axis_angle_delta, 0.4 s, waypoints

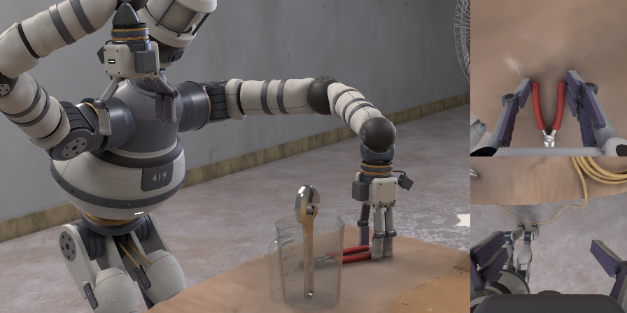R 361 -264 316, 0 0 -100, 0 -100 0, 120. L 556 168 20, -2 -5 -100, 93 -38 0, 54. Camera 1374 -1047 558, -69 69 -23, 72 70 -4

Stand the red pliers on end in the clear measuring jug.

right position: 0.0 0.0 0.0; rotation: -0.44 -0.65 0.62 0.1
left position: 0.3 -0.4 1.3; rotation: 0.75 -0.45 -0.48 5.2; gripper: 4.4
